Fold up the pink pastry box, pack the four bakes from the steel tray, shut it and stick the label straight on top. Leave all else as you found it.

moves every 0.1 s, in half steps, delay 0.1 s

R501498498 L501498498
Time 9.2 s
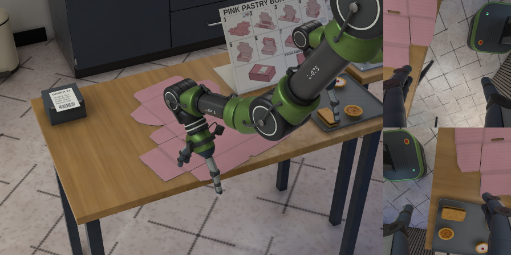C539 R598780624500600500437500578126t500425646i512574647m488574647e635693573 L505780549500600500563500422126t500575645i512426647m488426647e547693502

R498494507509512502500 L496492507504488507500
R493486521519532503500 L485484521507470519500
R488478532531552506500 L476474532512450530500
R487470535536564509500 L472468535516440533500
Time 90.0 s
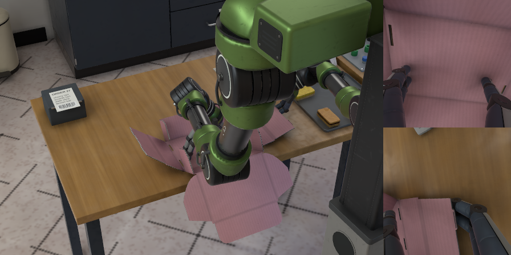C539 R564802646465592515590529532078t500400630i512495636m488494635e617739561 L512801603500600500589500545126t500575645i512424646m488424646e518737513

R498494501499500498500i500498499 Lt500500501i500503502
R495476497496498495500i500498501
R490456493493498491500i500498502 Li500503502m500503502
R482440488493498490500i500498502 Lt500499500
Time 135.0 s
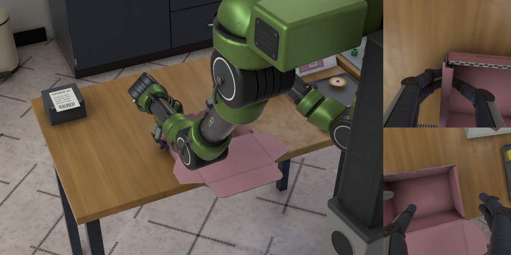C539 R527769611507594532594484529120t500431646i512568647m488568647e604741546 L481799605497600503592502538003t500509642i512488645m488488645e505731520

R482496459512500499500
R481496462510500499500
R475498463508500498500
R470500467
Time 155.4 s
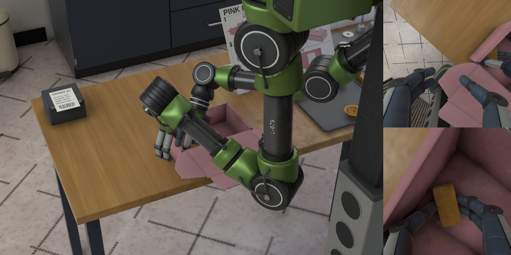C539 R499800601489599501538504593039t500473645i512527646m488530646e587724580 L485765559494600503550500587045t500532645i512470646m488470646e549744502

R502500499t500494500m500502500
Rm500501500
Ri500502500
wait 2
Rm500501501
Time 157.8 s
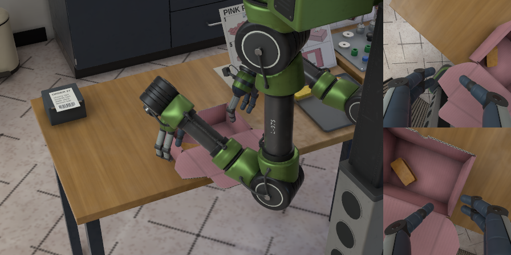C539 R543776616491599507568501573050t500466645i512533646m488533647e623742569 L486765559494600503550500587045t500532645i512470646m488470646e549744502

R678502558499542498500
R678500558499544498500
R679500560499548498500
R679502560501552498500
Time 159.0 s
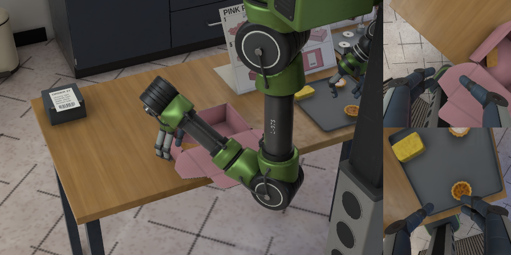C539 R625781644497599510599502511050t500466645i512533646m488533647e640745555 L486765559494600503550500587045t500532645i512470646m488470646e548744502

R541530513
R518516505
R504506501
R502502499
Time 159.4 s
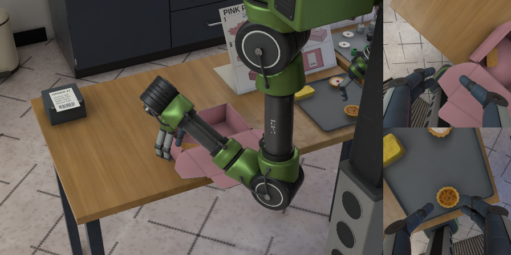C539 R633786646498599511600501509050t500466645i512533646m488533647e641745557 L486765559494600503550500587045t500532645i512470646m488470646e548744502

hold
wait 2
R499504498t500495501i500505501m500504500
R499510498t500488501i500512501m500512500
R501516498499502498500i500511500
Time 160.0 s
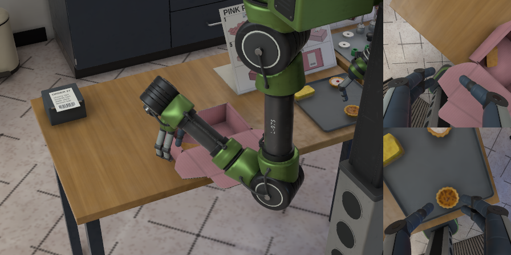C539 R633787646498599511600501509051t500465645i512534647m488534647e641745557 L486765559494600503550500587045t500532645i512470646m488470646e548744502

R502518499t500492500
R502520499
R502522499
R502524499500502500500
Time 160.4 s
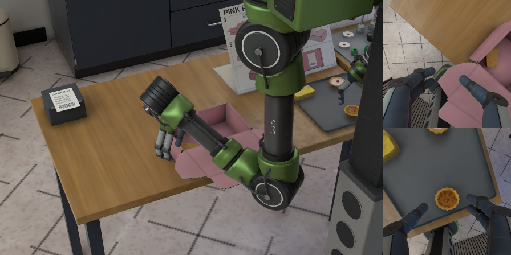C539 R633790646499599510600500508073t500454646i512544647m488545647e640745557 L486765559494600503550500587045t500532645i512470646m488470646e548744502

R501526498
R501530498
R501534498500500500500
R502534499
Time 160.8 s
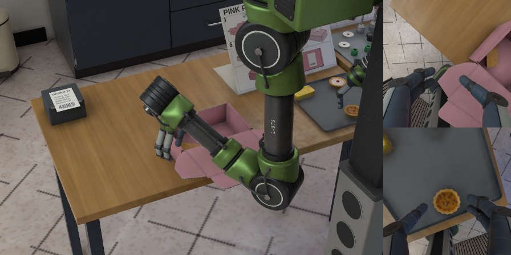C539 R633795646500599510600500507074t500454646i512545647m488545647e640745557 L486765559494600503550500587045t500532645i512470646m488470646e548744502

R501530498
R502518499
R501508498
hold
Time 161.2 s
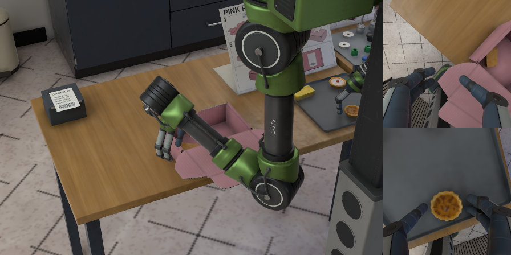C539 R633800646500599510600500507074t500454646i512545647m488545647e640745556 L486765559494600503550500587045t500532645i512470646m488470646e548744502

hold
Rt500508500i500492500m500491500
Rt500512500i500488500m500488500
Ri500488500m500488500
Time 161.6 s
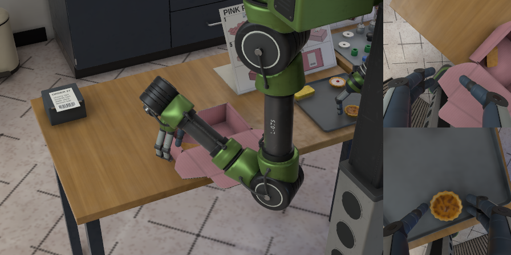C539 R633800646500599510600499507069t500457646i512542647m488544646e640745557 L486765559494600503550500587045t500532645i512470646m488470646e548744502

Rt500506500i500495500m500488500
Rt500505500i500495500m500495500
Rt500500499i500501500m500495500
Rt500503499i500498500m500498500
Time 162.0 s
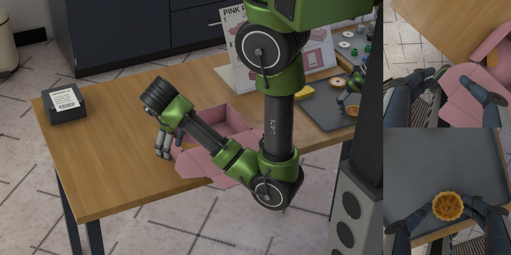C539 R633800646500599510600499507054t500464646i512534647m488536646e640745557 L486765559494600503550500587045t500532645i512470646m488470646e548744502

Rt500506499i500495499m500496500
hold
hold
Ri500495499m500495500
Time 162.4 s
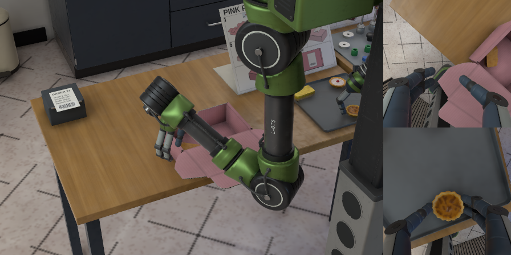C539 R633800646500599510600499507052t500466645i512534647m488536646e640745557 L486765559494600503550500587045t500532645i512470646m488470646e548744502

Rt500505499
hold
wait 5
R499494498
R499482498
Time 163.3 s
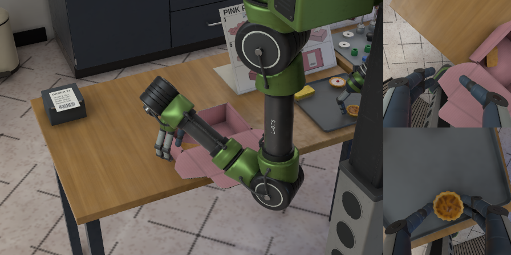C539 R633800646500599510600499507050t500467645i512533646m488535646e640745557 L486765559494600503550500587045t500532645i512470646m488470646e548744502

R499466498i500495500m500494500
R499450498
R484440494
R457434489500498500500
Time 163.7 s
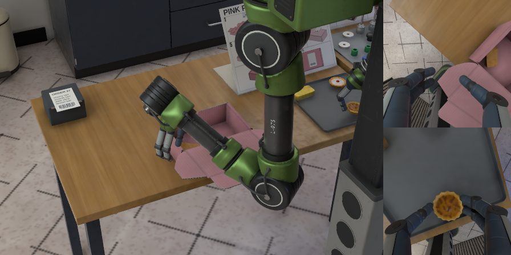C539 R633795646500599510600500507049t500467645i512532647m488533647e640745557 L486765559494600503550500587045t500532645i512470646m488470646e548744502

R420432481500496500500
R384434472500494500500t500505500i500495499
R355442466500492500500
R337454460501490502500
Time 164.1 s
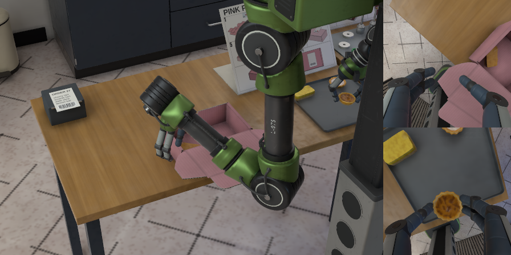C539 R622784644500599510600499509048t500467645i512531647m488533647e640745555 L486765559494600503550500587045t500532645i512470646m488470646e548744502

R328468457499490502500
R322476457499490502500
R319484455499492502500
R317488456501490502500
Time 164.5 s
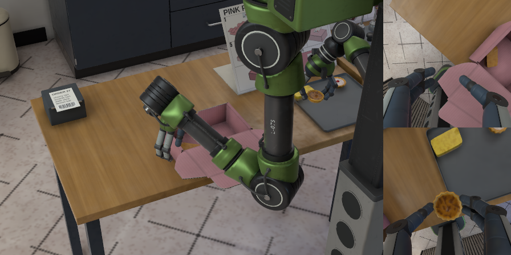C539 R593778637500600510599499514047t500467645i512531646m488533647e639745556 L486765559494600503550500587045t500532645i512470646m488470646e548744502

R317492456501490504500t500505499m500495499
R315494456501490504500
R315496456499492504500
R315496456499490502500
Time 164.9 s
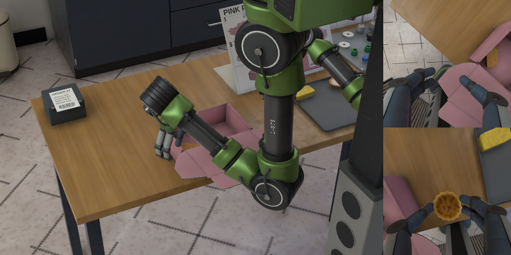C539 R562776630499599510598499520047t500468645i512531646m488532647e632744563 L486765559494600503550500587045t500532645i512470646m488470646e548744502

R317498456501490502500
R320500457501490502500
R328504459501492502500
R340506462501492502500
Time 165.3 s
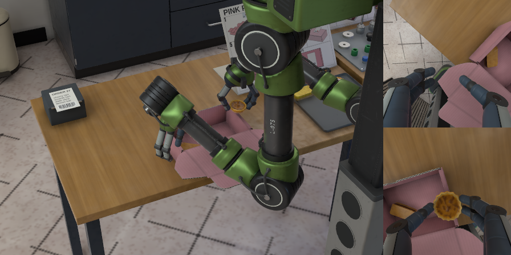C539 R531776623499600510597499525046t500468645i512531646m488532646e616740571 L486765559494600503550500587045t500532645i512470646m488470646e549744502

R360508467501492502500
R382508471
R415506480501496502500
R456502490
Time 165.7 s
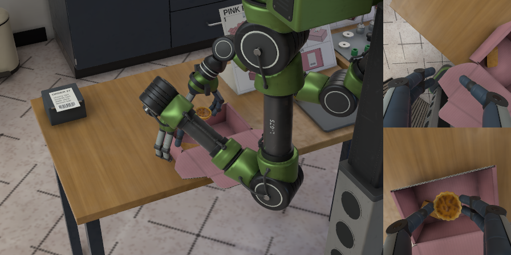C539 R505778616499600510596499530046t500468645i512531646m488532646e599732576 L485765559494600503550500587045t500532645i512470646m488470646e549744502

hold
hold
hold
hold
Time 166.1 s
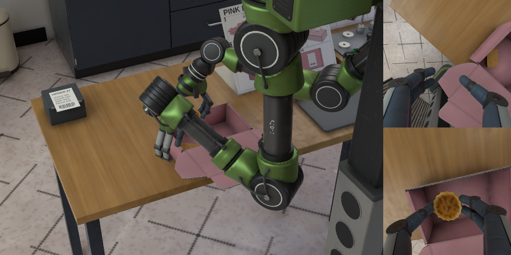C539 R499778615498600510595499530046t500468645i512530646m488532646e594730577 L485765559494600503550500587045t500532645i512470646m488470646e549744502

R502500499
R502500501
hold
hold
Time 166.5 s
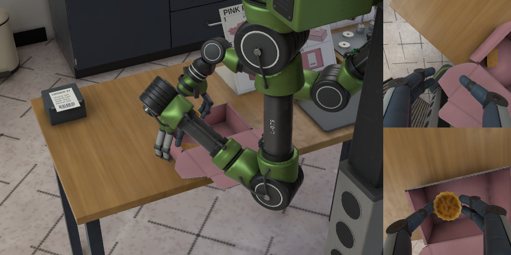C539 R499778615498599510595499530046t500468645i512530646m488532646e594730577 L485765559494600503550500587045t500532645i512470646m488470646e549744502

hold
R504506499501500502500
R503516497
R505534496501498502500
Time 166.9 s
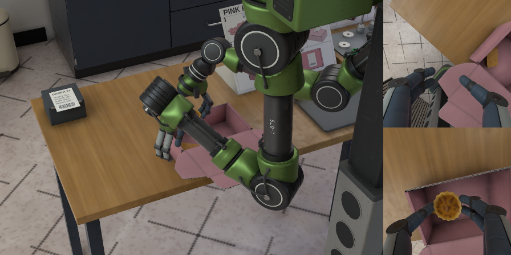C539 R499779615497599510595499530046t500468645i512530646m488532646e595730577 L485765559494600503550500587045t500532645i512470646m488470646e549744502

R503550497
R503568497
R502576499
R502570499
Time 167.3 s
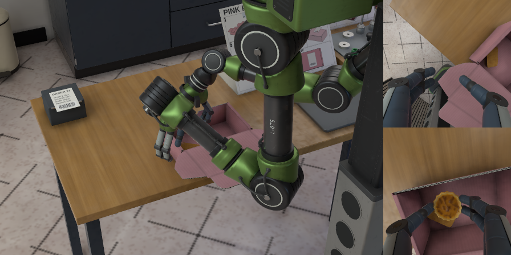C539 R499788615497599510595500531046t500468645i512530646m488532646e595730576 L485765559494600503550500587045t500532645i512470646m488470646e549744502

R502558499
R502544499
R504532499
R504518499
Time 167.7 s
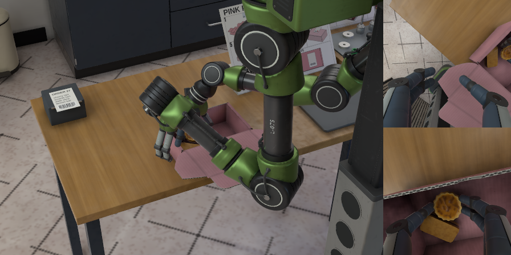C539 R499799615497599510595500531046t500468645i512530646m488532646e594730577 L485765559494600503550500587045t500532645i512470646m488470646e549744502

R504508499
hold
hold
Rt500504500i500497500
Rt500501500i500499500m500499500
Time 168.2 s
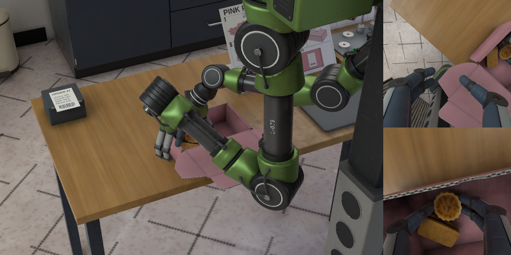C539 R500800615497599510595500531046t500468645i512530646m488532646e594730577 L486765559494600503550500587045t500532645i512470646m488470646e549744502

Rt500499500i500501500m500501500
Rt500498500i500502500m500502500
Rt500497500i500504500m500504500
Rt500496500i500505500m500505500
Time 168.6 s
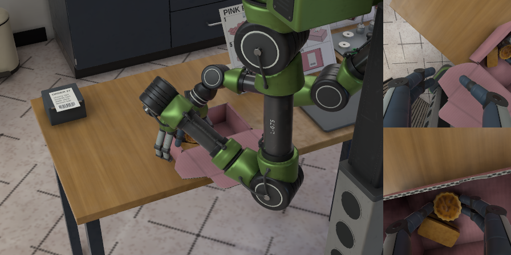C539 R499800615497599510595500531048t500466645i512531646m488532646e594730577 L485765559494600503550500587045t500532645i512470646m488470646e549744502

Rt500491500i500509500m500512501
Ri500508500m500513501
Rm500512500
Rm500510500
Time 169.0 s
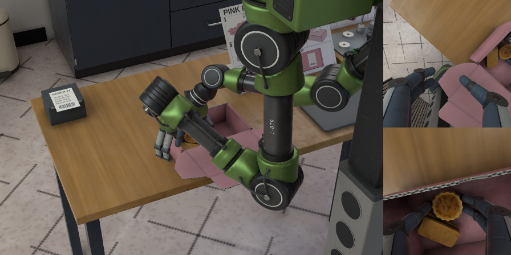C539 R499800615497599510595500531063t500459645i512539647m488539646e594730577 L485765559494600503550500587045t500532645i512470646m488470646e549744502

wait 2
Rm500503500
Rm500501500
R502494499
R502480499m500499500
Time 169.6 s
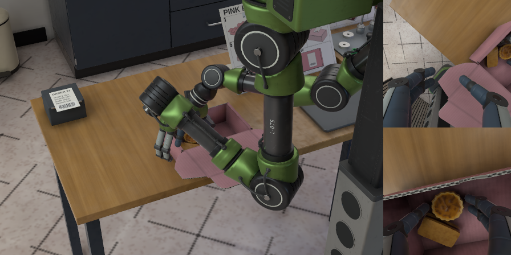C539 R499800615497599510595500531070t500457645i512541646m488547646e594730577 L485765559494600503550500587045t500532645i512470646m488470646e549744502

R502462499m500498500
R502440499m500496500
R502422499m500496500
R502406499
